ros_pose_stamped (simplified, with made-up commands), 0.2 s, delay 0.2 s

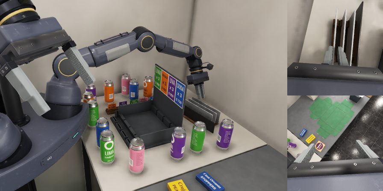R 408 -235 1293, 61 -2 -79, -3 -100 0, 110. L 562 607 928, 35 -24 -91, -57 -82 0, 13. Base. Camera 647 -525 1467, -30 84 -45, 94 35 4
right_pose: {position: {x: 0.4079, y: -0.2349, z: 1.2933}, orientation: {x: 0.946, y: -0.016, z: 0.325, w: 0.005}}
right_gripper: {position: 0.1100}
left_pose: {position: {x: 0.5617, y: 0.6066, z: 0.9277}, orientation: {x: 0.931, y: -0.293, z: 0.207, w: 0.065}}
left_gripper: {position: 0.0135}
base: {forward: 0.0000, left: 0.0000, turn_left: 0.000}

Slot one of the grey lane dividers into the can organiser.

right_pose: {position: {x: 0.4080, y: -0.2350, z: 1.2932}, orientation: {x: 0.945, y: -0.017, z: 0.325, w: 0.004}}
left_pose: {position: {x: 0.5902, y: 0.5882, z: 0.8890}, orientation: {x: 0.931, y: -0.293, z: 0.207, w: 0.064}}
base: {forward: -0.0001, left: -0.0001, turn_left: 0.000}
